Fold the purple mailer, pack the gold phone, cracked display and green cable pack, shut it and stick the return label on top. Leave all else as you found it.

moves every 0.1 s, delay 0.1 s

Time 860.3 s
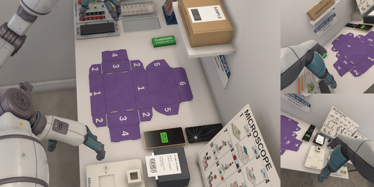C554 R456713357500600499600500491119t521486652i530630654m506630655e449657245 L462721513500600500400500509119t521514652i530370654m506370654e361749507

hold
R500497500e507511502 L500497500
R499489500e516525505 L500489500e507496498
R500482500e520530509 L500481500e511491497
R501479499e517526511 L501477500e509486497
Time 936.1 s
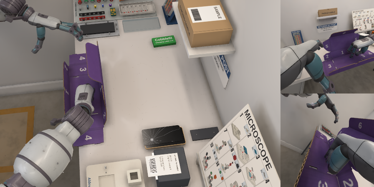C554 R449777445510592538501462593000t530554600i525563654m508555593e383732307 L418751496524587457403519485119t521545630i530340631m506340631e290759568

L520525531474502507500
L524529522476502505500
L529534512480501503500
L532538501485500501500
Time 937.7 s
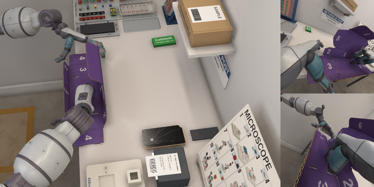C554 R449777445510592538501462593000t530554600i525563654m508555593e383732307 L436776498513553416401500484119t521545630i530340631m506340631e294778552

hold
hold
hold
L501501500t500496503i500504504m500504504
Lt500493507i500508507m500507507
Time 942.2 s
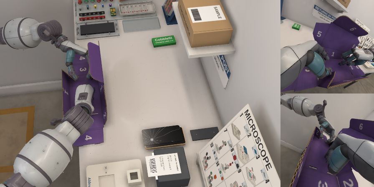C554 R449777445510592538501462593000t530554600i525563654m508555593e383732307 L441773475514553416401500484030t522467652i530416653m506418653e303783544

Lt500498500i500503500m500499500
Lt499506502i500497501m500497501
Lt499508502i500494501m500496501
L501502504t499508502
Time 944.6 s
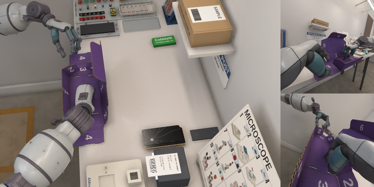C554 R450777445510592538501462593000t530554600i525564655m508555593e383733308 L421765505526563427414549512037t521470653i530413654m506413654e280781553

R499511501i500502500
Ri500501500 L501501501
L501500500500501500500
Ri500502500
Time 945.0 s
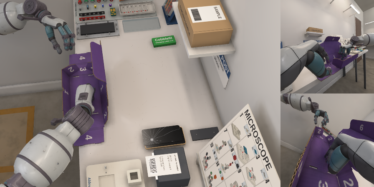C554 R450777445510592538501462592000t530554600i525563654m508555593e383733308 L417763508529564429421558521037t521470653i530413654m506413654e277783551

Ri500502500
Ri500502500
Ri500502500
Ri500502500 Lt500502500i500498501m500501500
Ri500502500 Lt500511502i498488503m500510495
Ri500502500 Lt500525502i496477502m501528472
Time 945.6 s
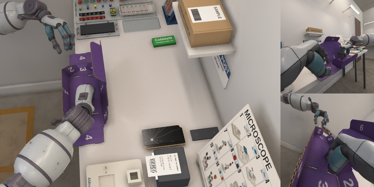C554 R450777445510592538501462592000t530554600i525563654m508555593e383733308 L417763507529565429422558521038t521471653i530412655m506414654e278783551

Ri500502500 Lt500535500i493465499m502529454
Ri500502500 Lt501529498i494469496m501519453
Ri500502500 Lt501521497i497480496m500506470
Ri500502500 Li498493497m501502488
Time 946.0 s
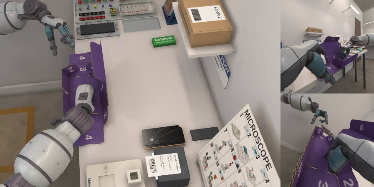C554 R450777445510592538501462592000t530554600i525563654m508555593e383733308 L417763508529565429422558521077t521506654i523374654m508444605e278783551

Ri500502500 Li499498499m501502492
Ri500502500 Lm501501494
Lt499497501i499502501
L501502501501501498500t500493501i500511502
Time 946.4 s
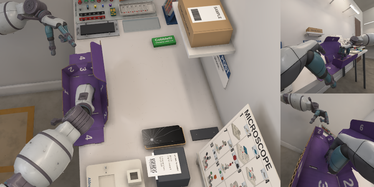C554 R450777445510592538501462592000t530554600i525563654m508555593e383733308 L417763507529565429422558521085t522513652i522370653m509446594e278783551

L499503500503502495500t500490501i500514502
L498504499504503494500t500488501i500515501
L498504499504503493500t500490500i500511500
L498504500504503492500i500511500
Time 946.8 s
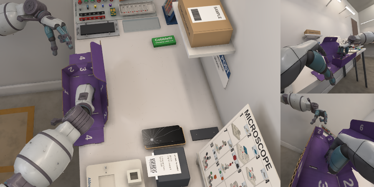C554 R450777445510592538501462592000t530554600i525563654m508555593e383733308 L416763507532565431427563526066t522502653i522387655m509446593e278784550

L498505500504503492500i500511500
L498505500504503493500t500500498i500511500
L498505499504504493500t500496500i500511500
L498504499504504493500t500492500i500511500
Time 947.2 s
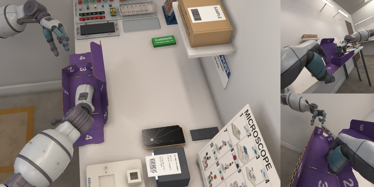C554 R450777445510592538501462592000t530554600i525563654m508555593e383733308 L415765507536565434436569533054t522497653i522400655m509446593e277787547

L498504500504503493500t500489500i500505500
L498504500504503493500t500489500i500505500
L498505499505503493500t500489500i500504500
L498505499505503493500t500489500
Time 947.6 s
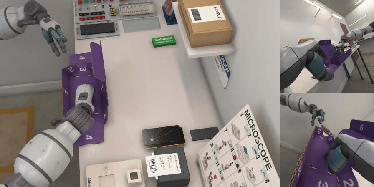C554 R450777445510592538501462592000t530554600i525563654m508555593e383733308 L414766507540565436446574541038t522486653i522408655m509446593e277790544

L498505499505503493500t500489500
L498505500504503493500t500498499i501505499
L498505500504503493500t501489498i502514497m500500497
L498505500505503493500t500499500i500499500m500499500
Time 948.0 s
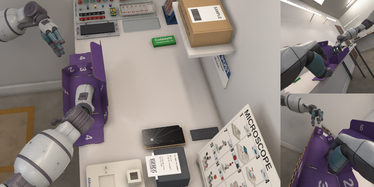C554 R450777445510592538501462592000t530554600i525563654m508555593e383733308 L413768507545565439456576548026t522476653i522413654m509446593e277792541

L498505499505503494500i500498500m500500501
L498505499505503494500t499502501i499492502
Ri500501500 L497506499505503493500
L497506500505503493500
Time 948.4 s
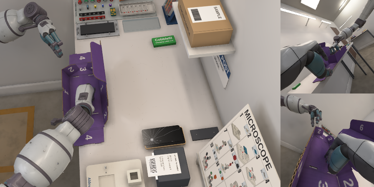C554 R450777445510592538501462592000t530554600i525563654m508555593e383733308 L412770506549565442466576555024t522474653i523413655m509446593e277793540

L498506500505503494500t500499500
L501507500504502495500
L505510500
L508512501
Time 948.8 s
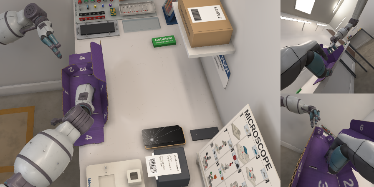C554 R450777445510592538501462592000t530554600i525563654m508555593e383733308 L411772506553564444475575561024t522473653i522411655m509446593e277794538

L509512502
L509512502
L509511501
L507509501
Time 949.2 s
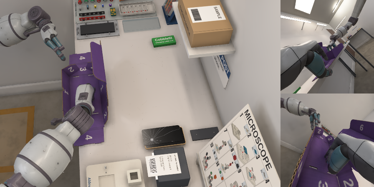C554 R450777445510592538501462592000t530554600i525563654m508555593e383733308 L414777507553563444475575561024t522473653i522411655m509446593e279795536

Ri500502500
Ri500502500
Ri500502500
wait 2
Ri500502500 L511501502
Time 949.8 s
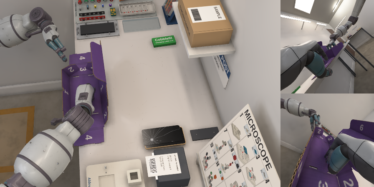C554 R450777445510592538501462592000t530554600i525563654m508555593e383733308 L415778507553564444475575561024t522473653i522411655m509446593e280796536

Ri500502500 L519500504
L521493505
Ri500502500 L517483503500501500500
Ri500502500 L510467497501505499500
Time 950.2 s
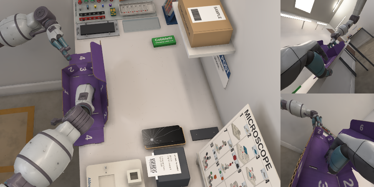C554 R450777445510592538501462592000t530554600i525563654m508555593e383733308 L421777508553564444475575561024t522473653i522411655m509446593e286794536

Ri500502500 L505455489502510499500
Ri500502500 L504453478502514498500
Ri500502500 L505458469502515498500
Ri500502500 L506467460501514499500
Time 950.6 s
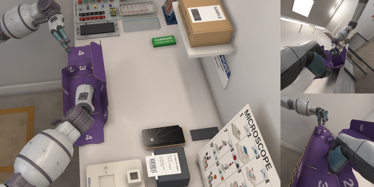C554 R450777445510592538501462592000t530554600i525563654m508555593e383733308 L424760503546564438485574565025t522474653i522411655m509446593e298788540

Ri500502500 L507475455500512500500t500498500
Ri500502500 L509486450499508500500e527498487
Ri500502500 L510498449498504502500
Ri500502500 L510516454500501504500
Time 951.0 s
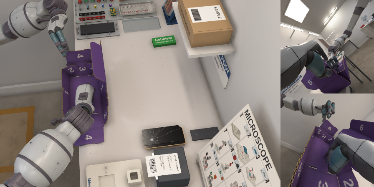C554 R450777445510592538501462592000t530554600i525563654m508555593e383733308 L426749484536564432497574568025t521473653i522411655m509446593e313784537

Ri500502500 L509529463501500505500
Ri500502500 L506524479
Ri500502500 L503509495500499501500t502501500
Ri500502500 L500491514500500500500t503505501
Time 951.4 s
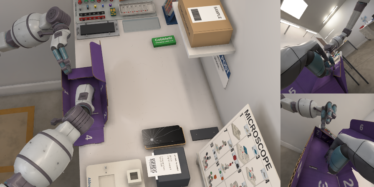C554 R450777445510592538501462592000t530554600i525563654m508555593e383733308 L429755469532566432494573568019t520468653i522411655m509446593e316787532

Ri500502500 L497478531500501499500t503506501
L496480546501502497500t502507501
L497492553502503496500
L502502555501503497500t500503500
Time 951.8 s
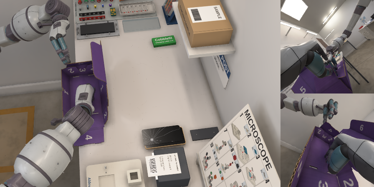C554 R450777445510592538501462592000t530554600i525563654m508555593e383733308 L427748480532567433496572569024t522473653i522411655m509446593e316783537

L508506555501502498500t499499500
L512509555e505482515
L512509552t499498500
L508507533
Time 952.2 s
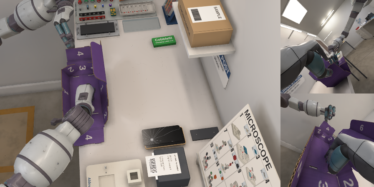C554 R450777445510592538501462592000t530554600i525563654m508555593e383733308 L429750503533566432501571570025t522474653i522411655m509446593e317777543

Ri500502500 L503504512
Ri500502500
Ri500502500
R498508499498500501500 L501499499502499501500t500498500i500504500
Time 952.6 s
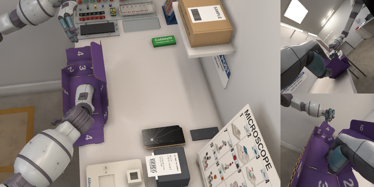C554 R450777445510592538501462592000t530554600i525563654m508555593e383733308 L431751511533566432501571570024t522473653i522412655m509446593e319774545

R495490494 L501488492509493503500t500495500i501507500
R491470487500502502500e496479481 L500476482518486505500t500495500
R489458473504510504500i500501500 L499477468520483506500t500495500i501507500
R486462460507518508500i500501500 L500486456518482506500t499495500i500507500
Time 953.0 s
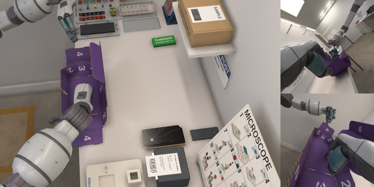C554 R448772443509592537503462593000t530554600i526561654m508555593e383729304 L432747508535576446490561579018t522469653i523417655m509446593e316770549

R486471454509523512500i499500500 L504499447515483505500t499495500i500506500
R487474453511524514500i500501500e463474448 L507506445513484503500t500495500i501507500
R487475454511524515500i500501500 L508509446511485502500t500495500i501507500
R487476457509522514500i500499500 L506508450509486501500t500495500i501507500
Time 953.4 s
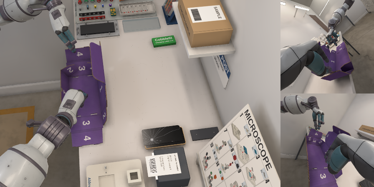C554 R443758425508589545537455581000t530554600i526560654m508555593e370718282 L433746489538589475466538586008t521464653i524425655m509446593e317766553

R491485472506514509500i500501500 L503504467506491500500t500495500i501507500
R497495490i500501500 L501502486t500495500i501506500
R501501501500501501500 Lt500495500
Ri500498500 L502502501499500500500t500495500i500503499
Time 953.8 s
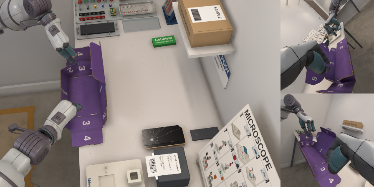C554 R439751413507585552559455567000t530554600i526560653m508555593e359712271 L435748476539591490454529584000t521458653i525432656m509446593e322765550

Lt500494500
Lt500494500
Ri500501500 Lt500497499
R500500500 L499500500i500499500
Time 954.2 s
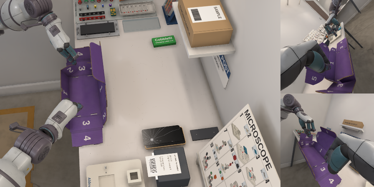C554 R439751413507585551560455567000t530554600i526558653m508555593e359712271 L435748476539591489454530584000t521454654i525437655m509446593e322766549

R500501499 L498500499t500498499i500498500
Ri500498500 Lt500496499i500499500m500500499
Li500499500
Lm500500498
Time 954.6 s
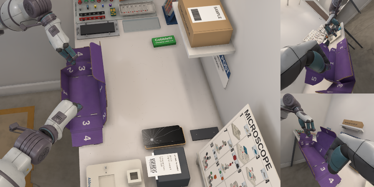C554 R439751413507586551560455567000t530554600i526560653m508555593e359712271 L434748475539591489454530584000t521454654i526438654m509446593e322766549

Ri500501501
Ri500501500 Lt500496499
Ri500501500 Li500498501
Re499507500 Lt500497499
Ri500501501e498516501
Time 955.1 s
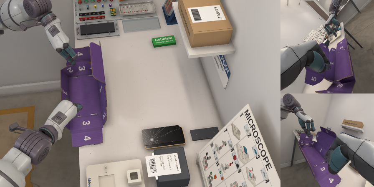C554 R439751413507585551559455567000t530554600i526559653m508555593e359712271 L434748475539591489454530584000t521454654i526438654m509446591e322766549

Re497520501 Lt500497499
Ri500501500e497521502 Lt500496499i500501500m500500499
Re497522503 Li500502499m500500498
Ri500499500e497521503 Lt500495499m500500497
